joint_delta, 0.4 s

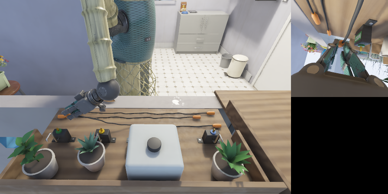R joints 140 24 -21 108 -67 -66 -23, 491 -698 100, -55 -61 -56, 71 -70 7, 17. Torso joints 677. Camera 1052 -733 559, -59 49 -64, 64 77 0

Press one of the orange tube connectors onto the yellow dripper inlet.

R619519494486600520585483
